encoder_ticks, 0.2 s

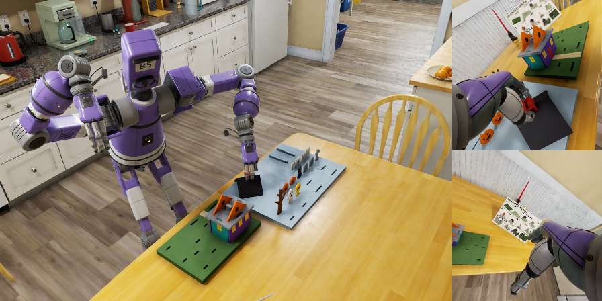R joints 152 60 -65 106 -89 115 -128, 419 -275 497, 0 0 -100, 99 -15 0, 96, tips 15 -12 123, 21 106 124, 4 106 125, -13 107 122. L joints 80 91 -73 132 55 -37 32, 413 281 91, 5 -2 -100, -92 39 -5, 27, tips 15 -27 124, 24 -69 125, 6 -69 125, -10 -40 61. Torso joints 404. Base. Camera 1500 -505 1111, -71 44 -55, 56 83 -5
3774,2730,1305,3258,1034,3359,595,96,15,-12,123,21,106,124,4,106,125,-13,107,122,2962,3084,1212,3547,2673,1623,2414,27,15,-27,124,24,-69,125,6,-69,125,-10,-40,61,404,0,0,2048

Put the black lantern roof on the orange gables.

3774,2731,1305,3258,1034,3359,595,96,15,-12,123,21,106,124,4,106,125,-13,107,122,2963,3085,1213,3548,2676,1622,2413,12,17,-47,118,23,-59,123,6,-59,121,-10,-40,58,404,0,0,2048
